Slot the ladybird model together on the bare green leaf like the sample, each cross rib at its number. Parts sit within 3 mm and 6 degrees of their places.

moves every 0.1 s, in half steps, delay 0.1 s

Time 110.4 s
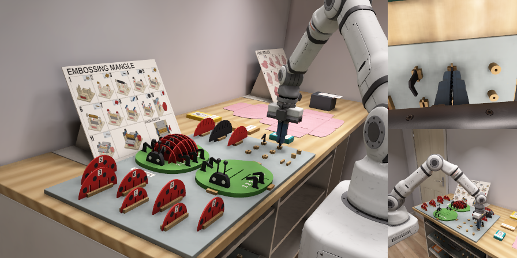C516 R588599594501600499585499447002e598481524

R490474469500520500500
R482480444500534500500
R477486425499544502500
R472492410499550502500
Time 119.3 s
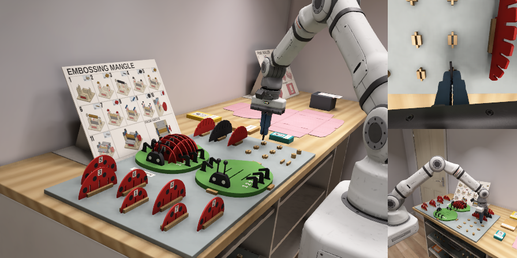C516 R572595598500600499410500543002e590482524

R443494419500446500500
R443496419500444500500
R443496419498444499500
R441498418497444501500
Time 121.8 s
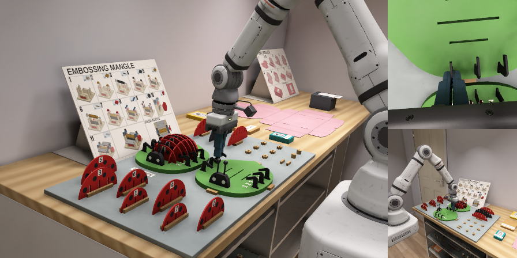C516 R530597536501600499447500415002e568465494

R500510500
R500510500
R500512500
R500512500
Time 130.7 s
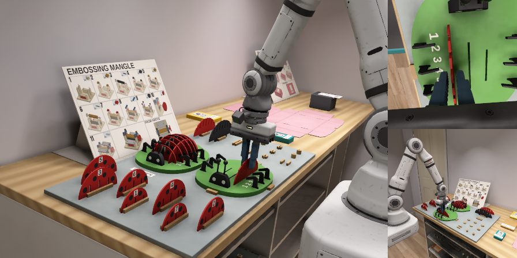C516 R549595516501600499416501554012e578455482

hold
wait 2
R500488500
R500474500
R501458503
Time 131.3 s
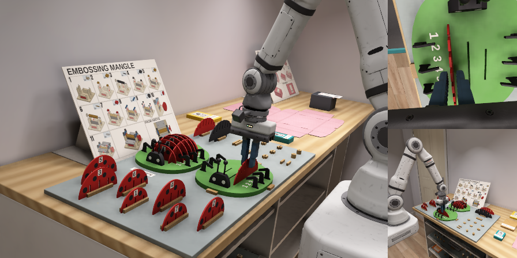C516 R549594516501600499416501554012e579454482

R501452509
R497460531
R492474557501500498527
R486484589
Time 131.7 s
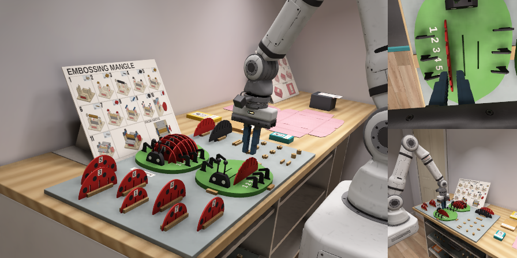C516 R548585520500600500416500554012e583451477

R483488609
R482492623
R480494627500500500500
R481498630
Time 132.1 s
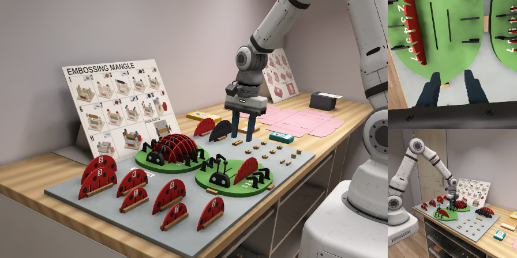C516 R545583542501600499416501554039e581456487

R481498630
R481500630
R479500629
R479502629
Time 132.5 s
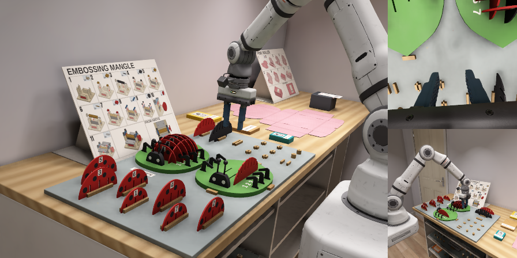C516 R541583568501600499416502554039e577466502

R480502627
R483504620
R483504607
R487504587
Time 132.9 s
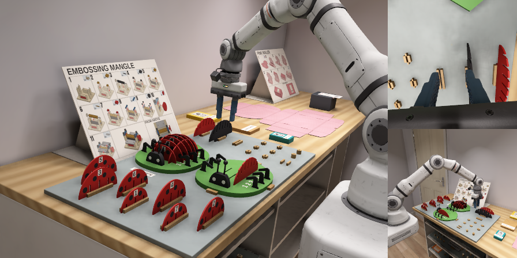C516 R537583593501600499416502554039e574482517

R489506569
R493508548
R495508530
R497504514
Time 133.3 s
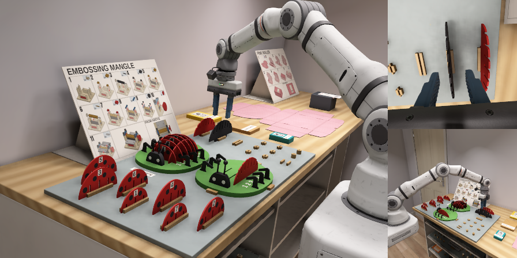C516 R535585606501600499416502554039e572495526

hold
hold
hold
R506508496499500502480
R511520493
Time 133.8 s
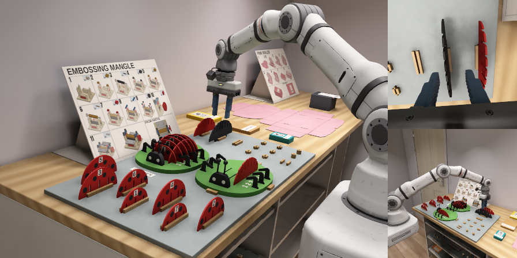C516 R534585607501600499416501554039e571498527

R514532492
R508538495
R505534498
R503524499500500500478
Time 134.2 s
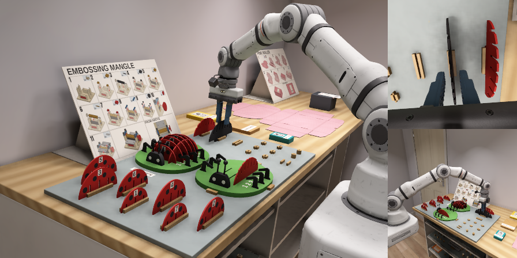C516 R537592606500600499416501554019e572498528

R501512498
R500506500
R500502500
hold
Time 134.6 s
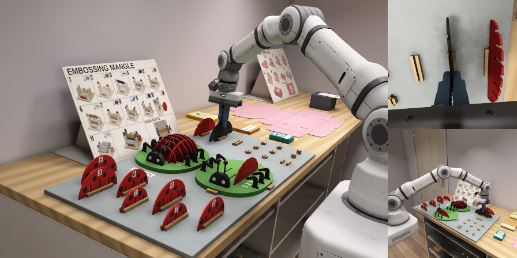C516 R537594606500600499416501554002e572499529

hold
R500492500
R501478498
R500454494
R502438484
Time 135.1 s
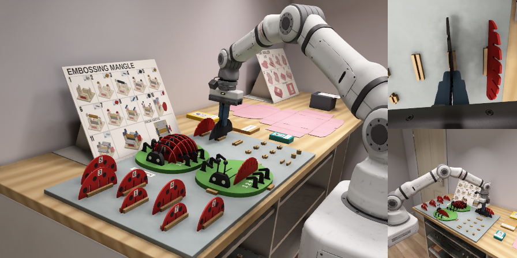C516 R537592606500600499416501554002e572498528

R503430463
R504434437
R504442410
R507454390
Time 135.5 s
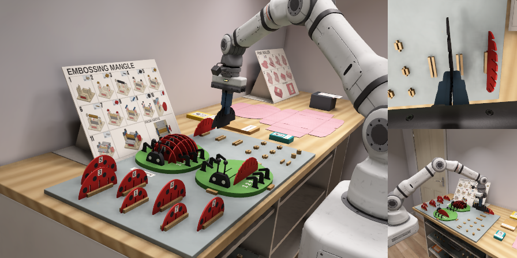C516 R537578597500600499416500554002e574486521

R507468379
R508480375
R509490373
R507496372
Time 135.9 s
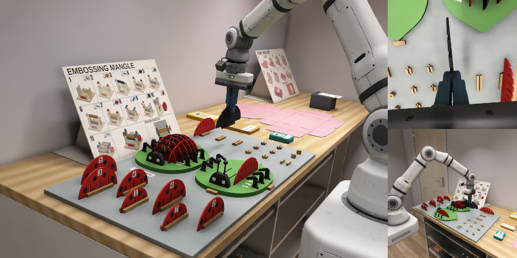C516 R539573572500600500416500554002e577468505

R507498372
R507500372
R508502375
R507504379
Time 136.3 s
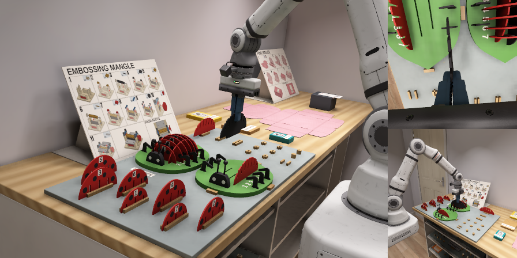C516 R541572546500600500416500554002e581457488

R507504391
R505506406
R504510427
R503516446
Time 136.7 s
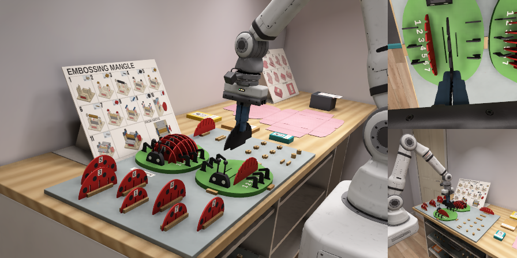C516 R542574525500600500416501554002e585450475

R502534471
R502554490
R500562500
R499556502
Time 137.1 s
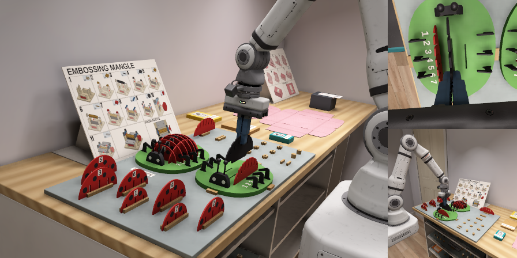C516 R543582520501600499416501554002e583451475

R500542500
R500528500
hold
R500502500
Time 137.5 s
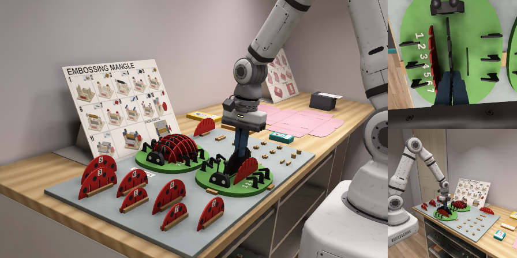C516 R543590520501600499416501554002e578454481

hold
R500500500
hold
R500504500
R500506500498498499500
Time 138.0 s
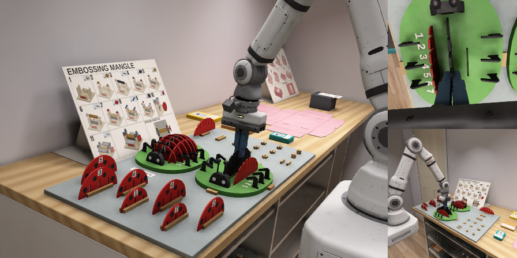C516 R543590520500600499416501554002e578454481

R500510500
R500510500500500500500
R500510500
R502510501
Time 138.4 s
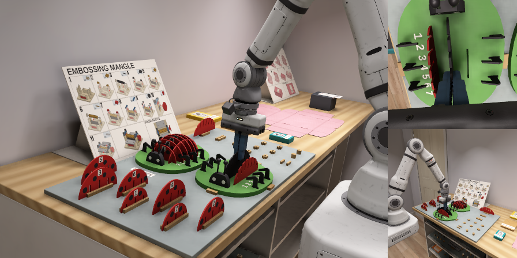C516 R543592520500600499415501553002e577455482

R500512500
R500512500
hold
hold
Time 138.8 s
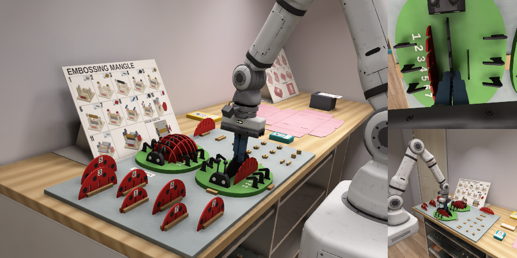C516 R543593520501600499415501553002e576456483

R501504498500500500510
R501502498
hold
hold
hold
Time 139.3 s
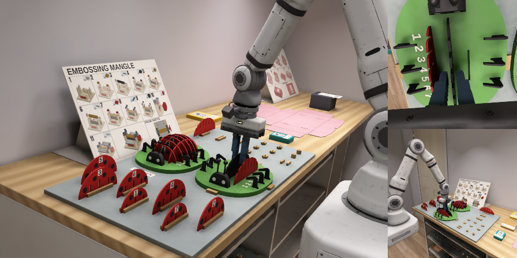C516 R543594520501600499415501553012e576456483

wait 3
R500486500
R499472502
R500458504
R499454508
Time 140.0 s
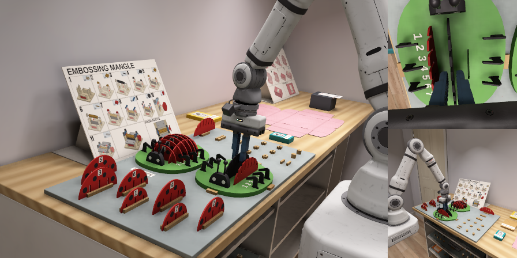C516 R543591520501600499415501553012e577455482

R493466529
R485480556498500499527
R478492588
R474494610500500500500
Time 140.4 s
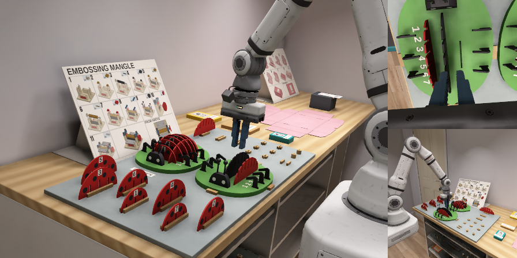C516 R541584525501600499415501553014e580454481

R471496622
R469496627
R469498629
R469500629
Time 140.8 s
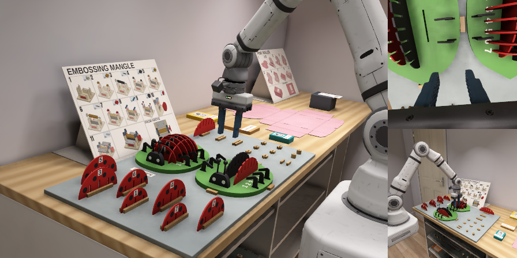C516 R535583549501600498415501553039e575462494

R469500627
R467502629
R467502629
R469504627
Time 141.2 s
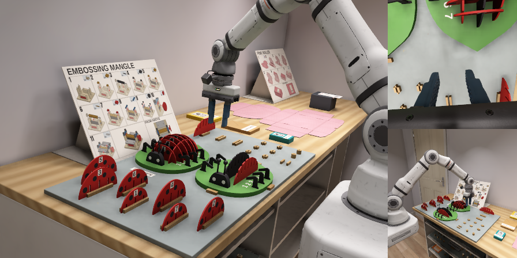C516 R529583575501600498415502553039e570475509

R470504619
R473506607
R477510590
R482512570
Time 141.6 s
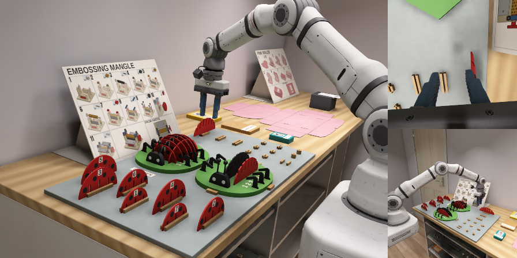C516 R523584600501600498415502553039e566496524

R489512547
R491510529
R495506513
R499502504
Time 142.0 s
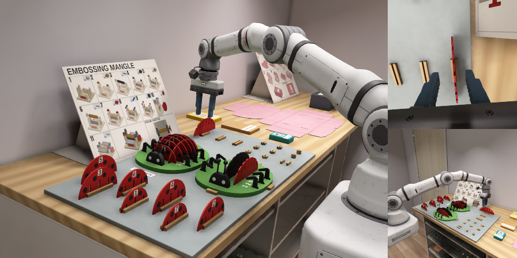C516 R520587610501600498415502553039e563513531

hold
hold
R500510500500500500480
R502522501
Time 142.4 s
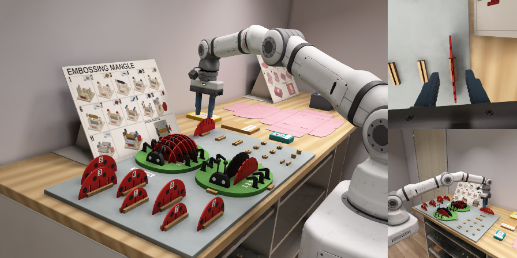C516 R520587611501600499415501553039e563514531

R503534499
R502536501502500501500
R500530500
R500520500500500500481
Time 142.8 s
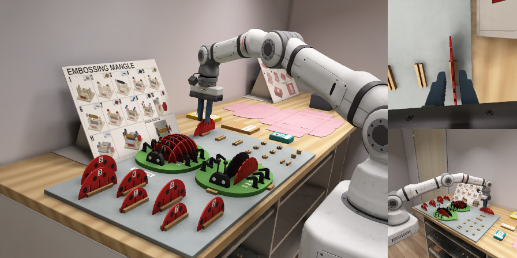C516 R520593611500600499415501553019e563516531

R500510500
R500506500
hold
hold
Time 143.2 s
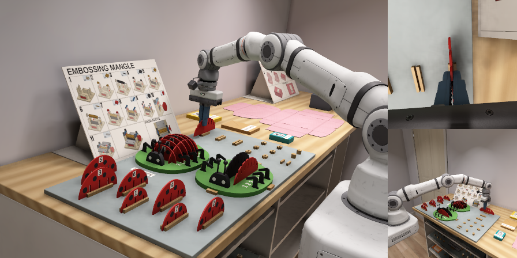C516 R520596611500600499415501553002e563517532

R501490498
R501478496
R502458488
R505448476
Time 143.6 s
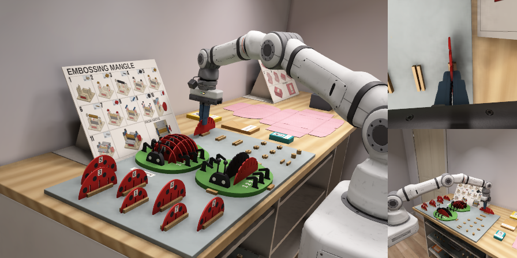C516 R520594611500600499415501553002e563516531

R507444447
R511452419
R515462392
R518474379
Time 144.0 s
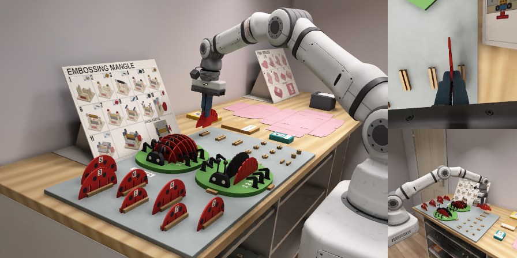C516 R521584601500600499415501553002e565498524

R521484371
R521490369
R519496370
R519500370
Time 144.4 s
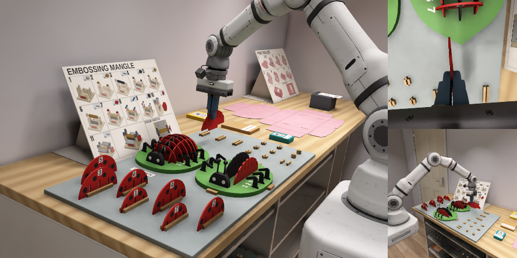C516 R525580576500600500415500553002e569475508

R519502370
R519504370
R520510373
R518516377
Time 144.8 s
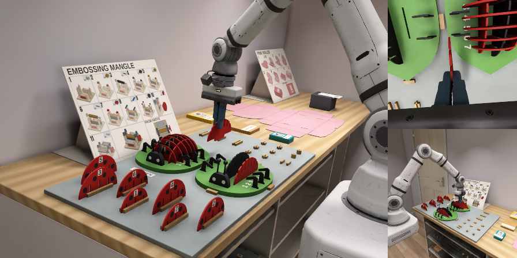C516 R529580550500600500415500553002e573462493

R516520389
R514526405
R510532429
R508534450
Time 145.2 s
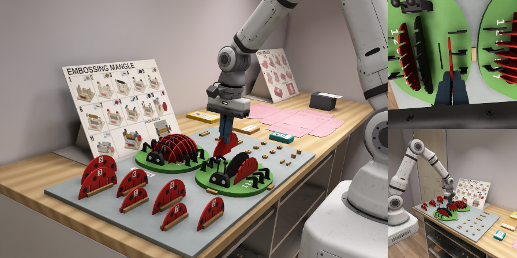C516 R533584527501600500415501553002e575456482

R504530472
R502524488
R500514496
hold
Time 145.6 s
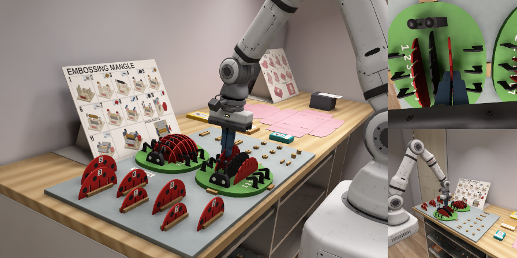C516 R534590520501600499415501553002e573457482

R500500500
hold
hold
hold
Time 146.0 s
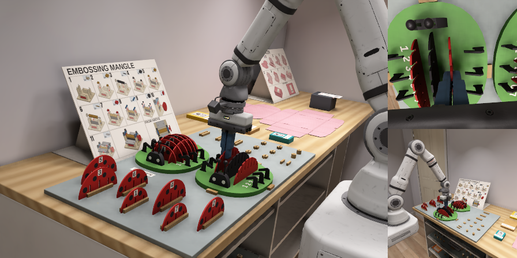C516 R534591520501600499415501553002e572457482

R500500500
R500504500
R500508500
R501510498
R501512498
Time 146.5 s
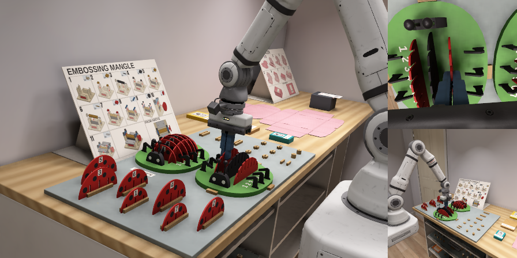C516 R534592520501600499415501553002e572457483

R500512500
R502512501
R500512500
R500510500
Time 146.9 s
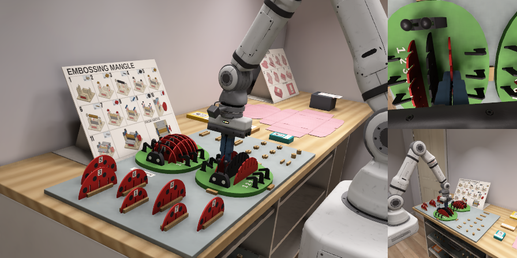C516 R534594520500600499415501553002e571458484

hold
hold
R500502500500500500510
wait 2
R500500500
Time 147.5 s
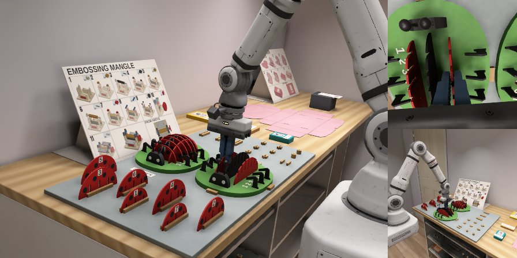C516 R534595520501600499415501553010e570459484

hold
hold
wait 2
R502486501
R500472500
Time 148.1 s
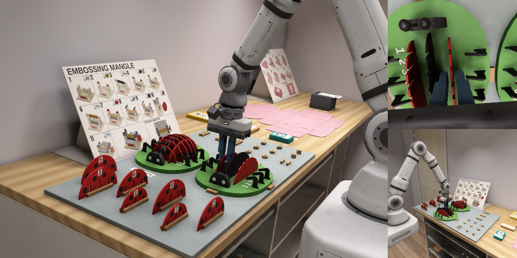C516 R534595520501600499415501553012e570459484

R500456496
R495452490
R486458469
R474470445500500500527
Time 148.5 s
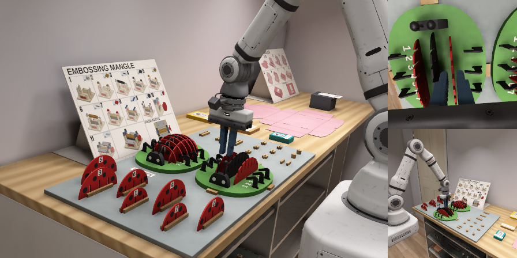C516 R533588519500600499415501553012e574455480

R459482416
R447488397
R443492385
R440494381
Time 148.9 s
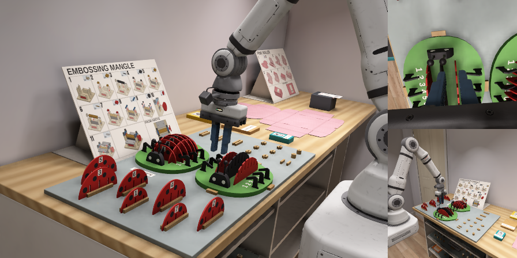C516 R526583504501600500415501553023e574452470

R441498379497500501500
R439502379
R439504379
R440508381
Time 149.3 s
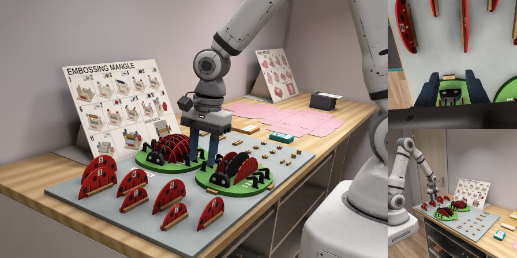C516 R514582480501600500415501553039e570452460

R443514389
R448520399
R458526418
R469530439
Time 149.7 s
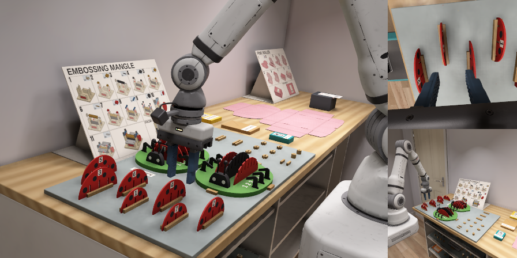C516 R503585457501600500415501553039e562455451

R481530465
R491524484
R498514495
hold
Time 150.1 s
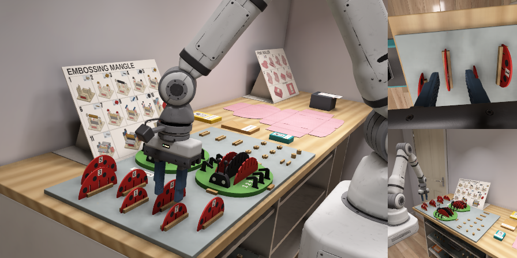C516 R498591449501600499415501553039e556458448

hold
hold
R507510498500500500480
R512520496
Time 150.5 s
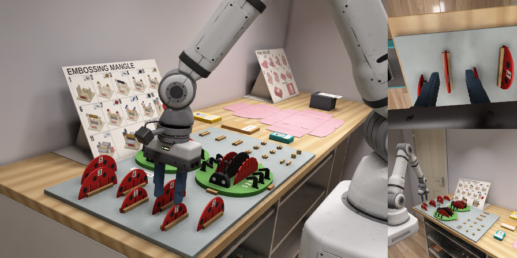C516 R498591448500600499415501553039e555459448

R515534495
R510538495
R505536498
R503524499500500500481
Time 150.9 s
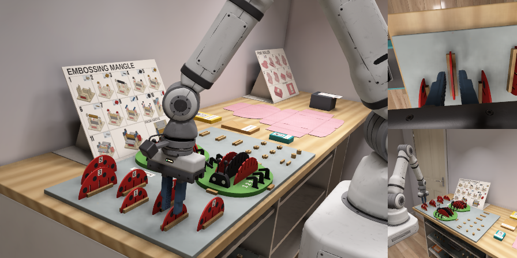C516 R501598447500600499415501553019e552461447

R502514501
hold
R500502500
hold
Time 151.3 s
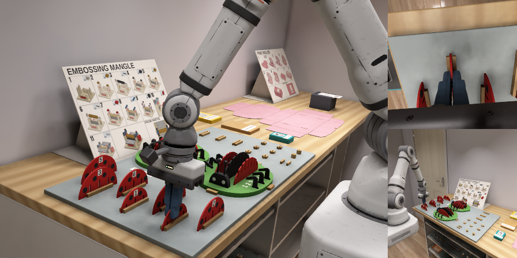C516 R501600448500600499415501553002e550462447

hold
R500490500
R500478500500498500500
R503456503500490500500
R507438511500480500500
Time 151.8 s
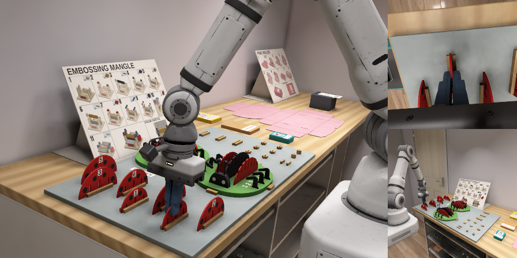C516 R501598448501600499415501553002e551461447

R517430528500470500500
R531430548500464500500
R547440573500456500500
R557452592502452501500
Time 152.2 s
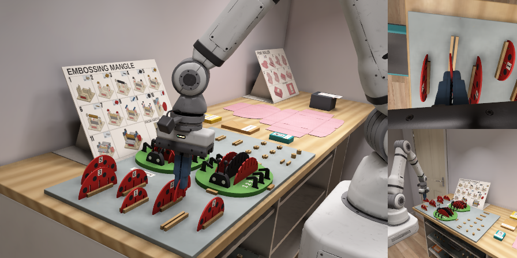C516 R505584455500600499406500533002e563454450

R564466603502448501500
R567476606503448499500
R569486607501446498500
R569492607503446499500
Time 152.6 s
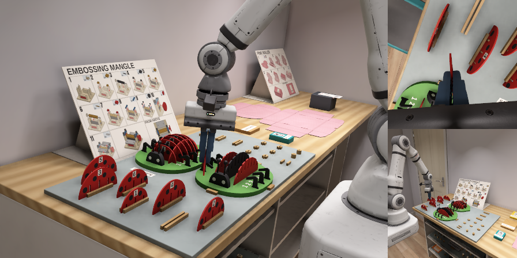C516 R518577475500600499400500497002e576449456

R568498609503448499500
R568500609503448499500
R570502610501448498500
R570504610501446498500
